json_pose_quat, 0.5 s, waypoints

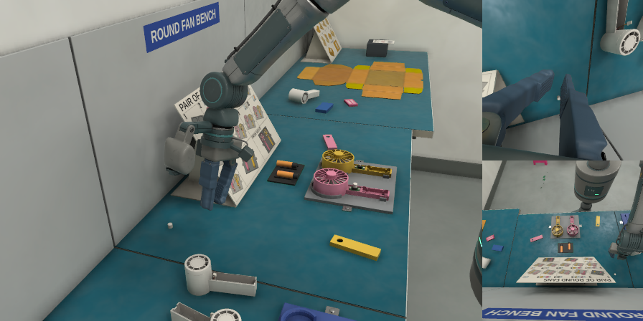R 703 159 90, 6 27 -96, 23 93 27, 17. Base. Camera 260 798 594, 43 -77 -46, -88 -47 -3
{"arm": {"position": [0.703, 0.159, 0.090], "rotation": [0.013, 0.119, 0.983, 0.138], "gripper": 0.017}, "base": [0.000, 0.000, 0.000]}

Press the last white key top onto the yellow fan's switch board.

{"arm": {"position": [0.788, 0.175, 0.052], "rotation": [0.022, 0.137, 0.982, 0.129]}}
